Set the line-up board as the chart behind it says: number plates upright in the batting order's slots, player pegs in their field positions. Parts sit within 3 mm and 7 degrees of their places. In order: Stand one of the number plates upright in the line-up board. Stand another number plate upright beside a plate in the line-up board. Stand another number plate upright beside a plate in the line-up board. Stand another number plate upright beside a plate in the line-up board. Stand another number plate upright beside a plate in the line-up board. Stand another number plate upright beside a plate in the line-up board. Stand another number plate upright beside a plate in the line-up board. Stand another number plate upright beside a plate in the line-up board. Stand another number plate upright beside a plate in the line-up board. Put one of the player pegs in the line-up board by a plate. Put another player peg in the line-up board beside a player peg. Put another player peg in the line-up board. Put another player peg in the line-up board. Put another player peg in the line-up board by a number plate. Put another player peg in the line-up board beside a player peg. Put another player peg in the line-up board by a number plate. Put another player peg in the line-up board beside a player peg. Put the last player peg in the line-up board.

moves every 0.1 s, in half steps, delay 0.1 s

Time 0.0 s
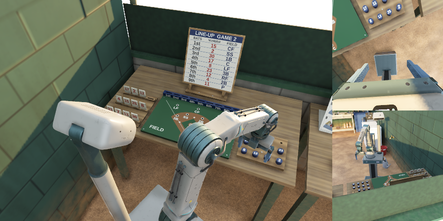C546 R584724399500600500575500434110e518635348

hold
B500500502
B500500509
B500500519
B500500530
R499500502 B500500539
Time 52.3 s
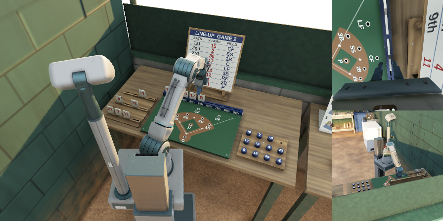C546 R540767549500600500540500592026e513665476

R383502488
R383504488
R381504489
R380506488
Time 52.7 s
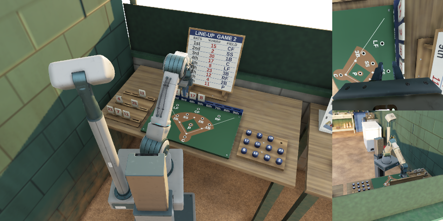C546 R517766547500600500540499592026e502658475

R381506487
R381506487e440486500
R383504488
R381504489
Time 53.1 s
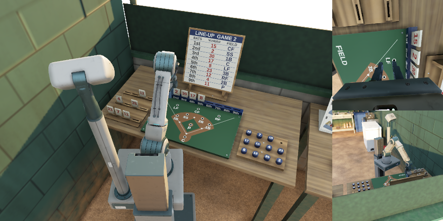C546 R493768544500600500540499592026e490655474

R384504489
R383506488
R383506488
R383506488
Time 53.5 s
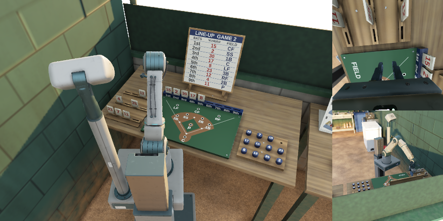C546 R469769542500600500540499592026e479653474

R383504488
R383504488
R380504488
R381506489
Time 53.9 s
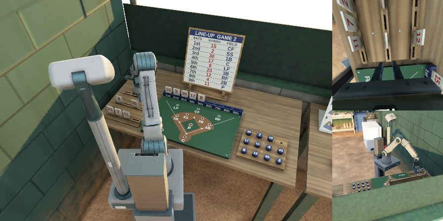C546 R445770540501600500540499592026e468654475

R383506488
R383504488
R383504488
R383504488
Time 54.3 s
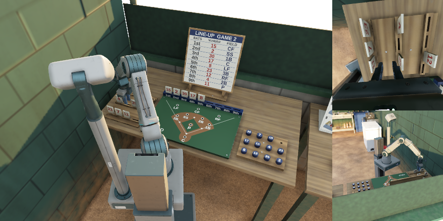C546 R422771538501600500540499592026e456658477

R393506490
R407508490
R432510493
R457512495
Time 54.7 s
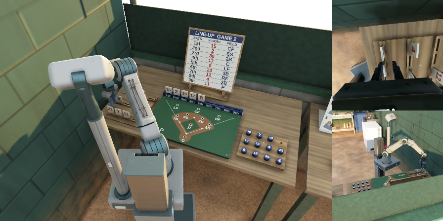C546 R400772535501600501540499592026e445663478

R479510498
R493506500
hold
hold
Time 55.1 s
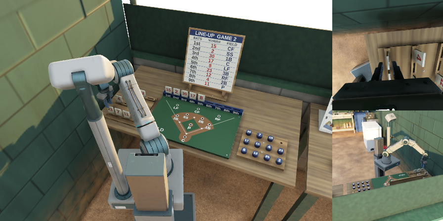C546 R394774535501600501540499592026e441666478

hold
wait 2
R502510501
R502524501498500499497
R502542501
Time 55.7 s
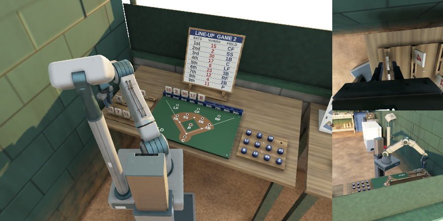C546 R394775535500600501540499592026e441666478

R501550503
R500544500
R500528500
R500512500
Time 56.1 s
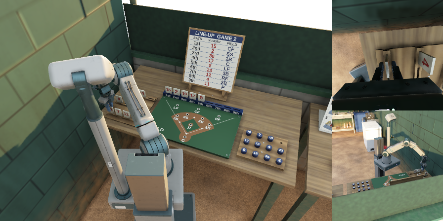C546 R394784535501600500540500592023e439671482

hold
hold
R501500498499500502477
hold
R500500500500500500500
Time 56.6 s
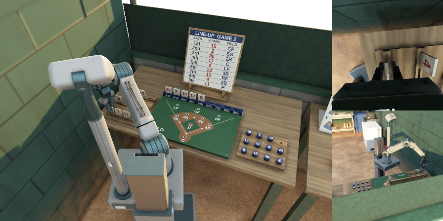C546 R394785535501600500540500592023e439672482

hold
R500492500
R502480501
R502454501
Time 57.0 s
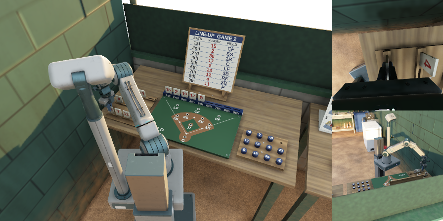C546 R394785535501600500540500592005e439672482

R500426500
R506404499
R516394498
R540408498
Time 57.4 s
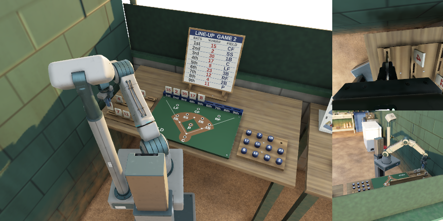C546 R394772535500600500540500592005e442665478

R574438497
R604472496
R616492497
R616502497
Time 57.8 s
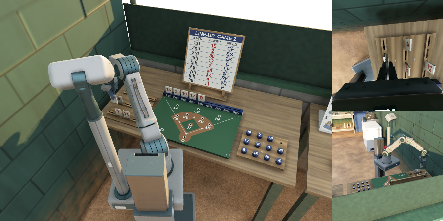C546 R407758535500600500540500592005e452656472

R616504497
R618504498
R618502498
R616502497
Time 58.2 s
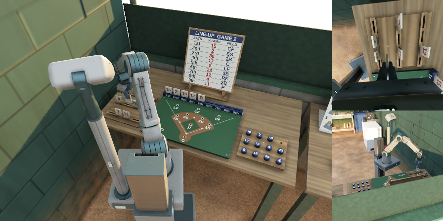C546 R431758534500600500540500592005e463650469

R616504497
R616502497
R616504497
R616502497
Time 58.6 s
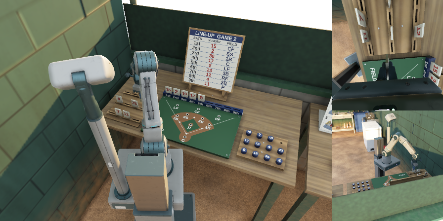C546 R454759533500600499540500592005e473647466

R618502498
R616502497
R616504497
R616504497
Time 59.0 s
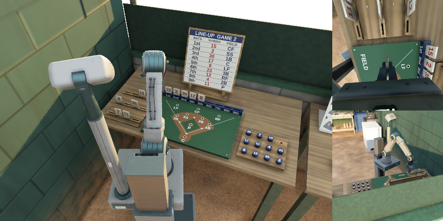C546 R478759533500600499540501592005e482646464

R618504498
R618502498
R616502497
R616502497
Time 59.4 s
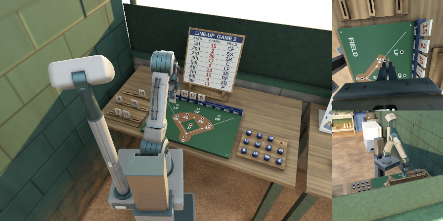C546 R498760532500600499540501592005e492647463

R615504498e542514507
R615504501
R616506504
R618508508
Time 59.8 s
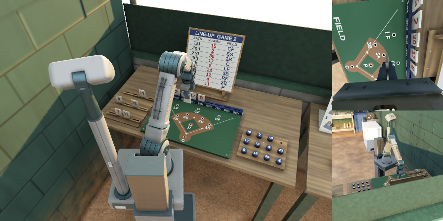C546 R521761531500600499540501592005e501650465

R615512516
R608518530501500498500
R597526546
R579536551
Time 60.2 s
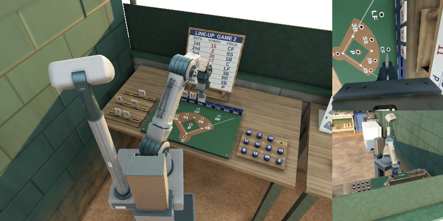C546 R547763535500600499540501592005e512658469

R556548545
R533546530
R514536515
R502522504
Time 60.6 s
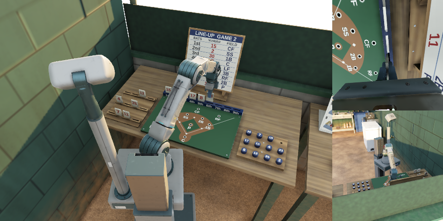C546 R560772543500600499540501592005e520670477

hold
hold
hold
hold
hold
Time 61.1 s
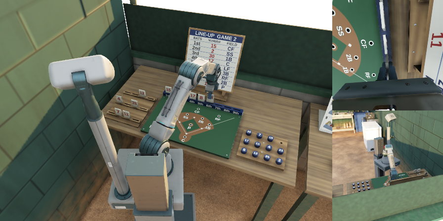C546 R560775544501600499540500592005e521672478

R500502500
R500504500502500501500
R500508500
R500510500
R500512500
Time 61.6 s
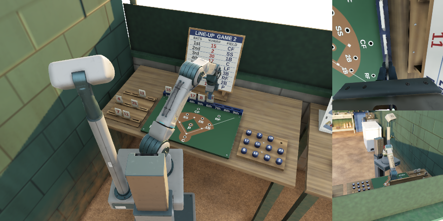C546 R560776544500600500540500592005e521672478

R500512500
R500512500
R500514500
R500512500
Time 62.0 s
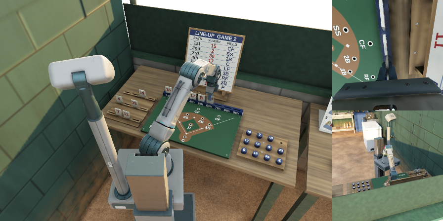C546 R560778544500600500540500592005e522673478

R500512500
R500512500
R500510500
hold
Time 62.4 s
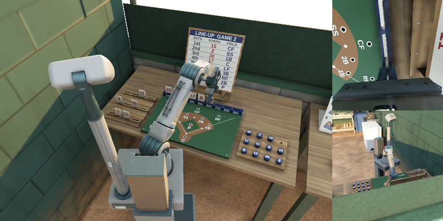C546 R560781544500600500540500592005e522674479

hold
R500502500499500502521
hold
R500502500500500500500
hold
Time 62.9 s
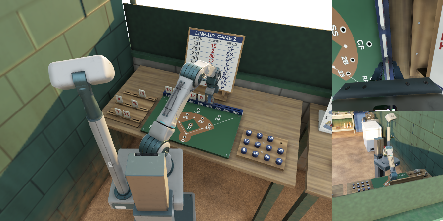C546 R560781544500600499540501592026e523675479

R498492499
R500478500
R497452501
R494422501
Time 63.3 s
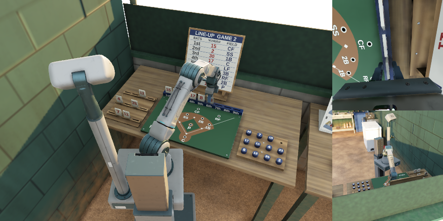C546 R560780544500600500540500592026e522674479

R470422509
R430448518
R395482526
R383498529
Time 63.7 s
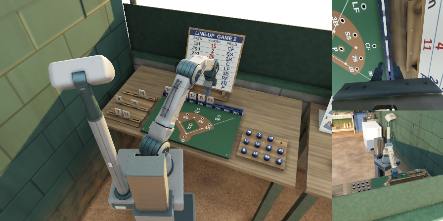C546 R554766545500600500540500592026e517667476

R384504528
R384506528
R383508529
R383508529
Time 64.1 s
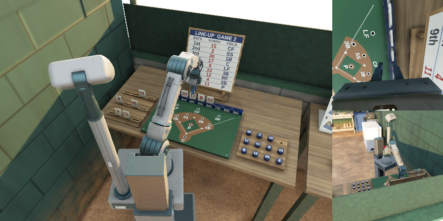C546 R531767551500600500540500592026e506663479

R383508529
R383506529
R383506529
R384506528
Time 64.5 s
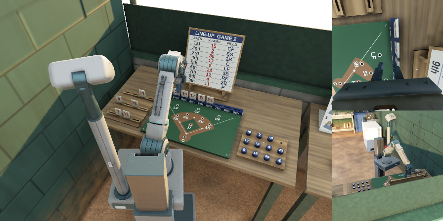C546 R507768557500600500540500592026e495663482

R384508528
R383508529e437516522
R383506529
R382506528
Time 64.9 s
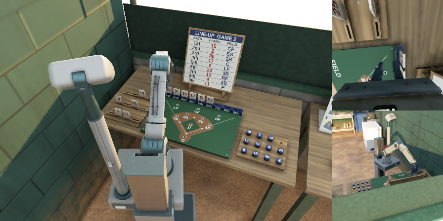C546 R487769562501600500540500592026e484666487

R384506528
R386506529
R393508526
R407510523
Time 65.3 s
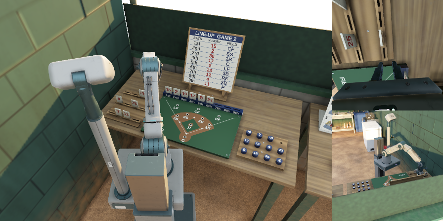C546 R460771569501600500540500592026e472671491

R433512517
R459512511
R479510505
hold
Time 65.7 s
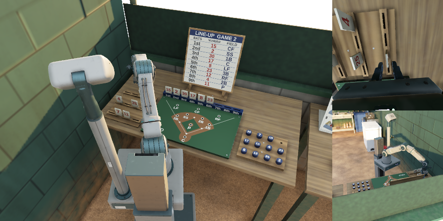C546 R445773572501600500540500592026e464677494

hold
hold
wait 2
R500512500
R501526498500500500497
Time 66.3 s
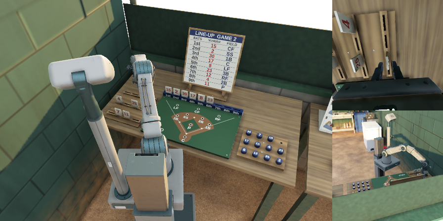C546 R444774573501600500540500592026e463678495

R501544498
R500550500
R500544500
R500530500
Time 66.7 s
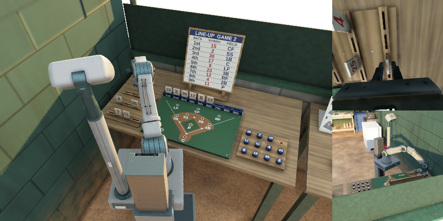C546 R445780573501600500540500592023e463681497

R500512500
hold
R500500500
R500500500500500500477
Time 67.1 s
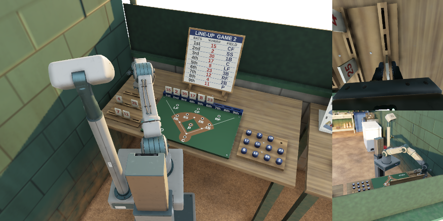C546 R445785573501600500540500592023e463683498

hold
hold
hold
R500492500
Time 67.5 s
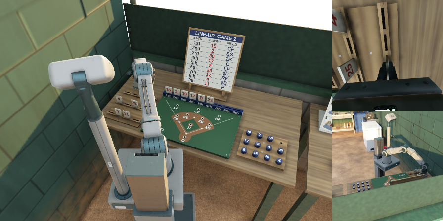C546 R445785573501600500540500592005e463683498

R500480500
R500452500
R501422498
R508398496
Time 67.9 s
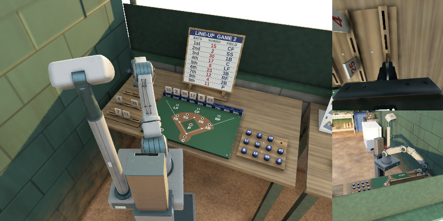C546 R444779573501600500540500592005e463681497

R518392491
R544410482
R577444468
R601476458
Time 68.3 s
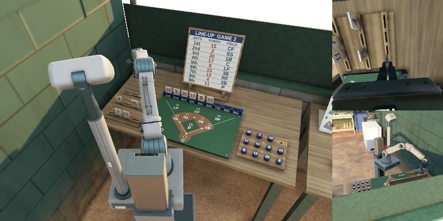C546 R448761571501600501540499592005e466670490

R611494454
R611502454
R611506454
R611504454
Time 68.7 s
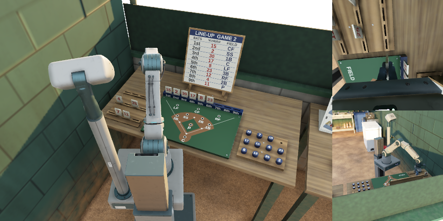C546 R472758561500600500540500592005e477661483

R611504454
R611504454
R611504454
R612502453
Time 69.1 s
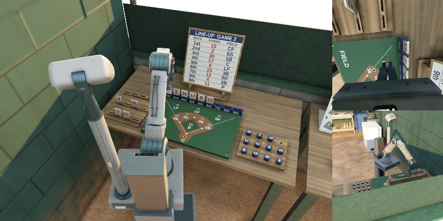C546 R494759552500600500540500592005e487656477

R612502453
R611504454
R611504454
R611504454
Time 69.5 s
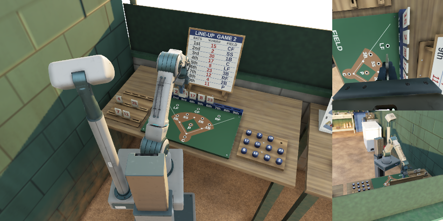C546 R517760542500600500540500592005e497653471

R611504454
R611504457
R614506461e543510490
R615508467e545518494
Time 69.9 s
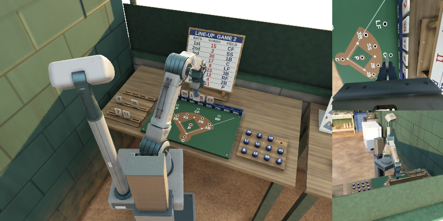C546 R539761533500600500540500592005e506653467

R616510475
R613518494
R608526523
R588538541
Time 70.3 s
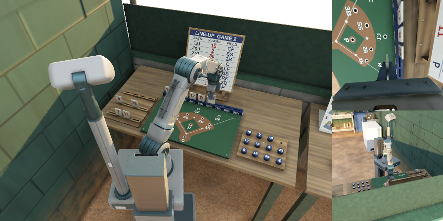C546 R562764530500600500540500592005e517659467

R563546543
R536546532
R515538517
R503524507
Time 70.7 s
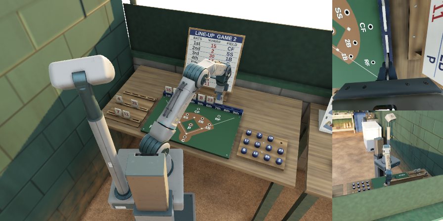C546 R574773537500600499540501592005e526672474

hold
hold
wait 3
R500502500
R500506500
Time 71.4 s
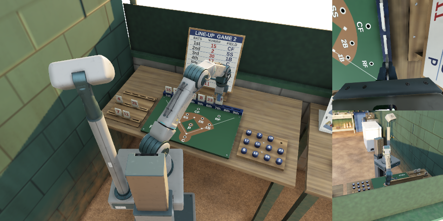C546 R574775538500600500540500592005e527674475

R500510500
R500510500
R500512500
R500512500
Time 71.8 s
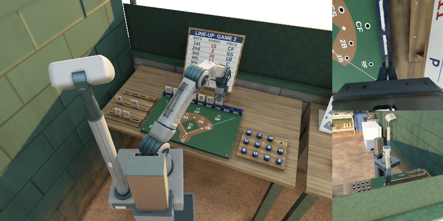C546 R574776538500600500540500592005e527675476

R500514500
R500512500
R500512500
R500512500
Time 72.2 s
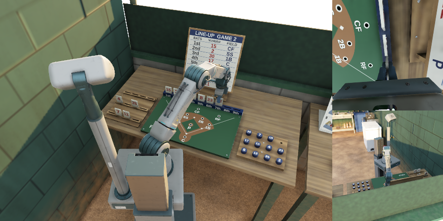C546 R574779538500600499540500592005e528676476

R500512500
R500510500
hold
hold
